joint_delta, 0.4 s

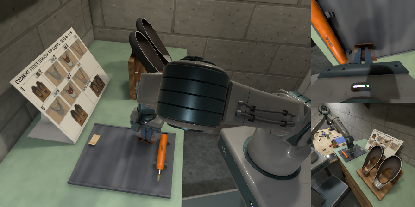R joints -18 60 -61 124 77 51 25, 408 -207 23, -1 0 -100, 87 -48 0, 9. Torso joints 554. Camera 501 311 665, -17 -73 -66, -98 19 4

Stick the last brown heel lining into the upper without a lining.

R509507502477490507516501
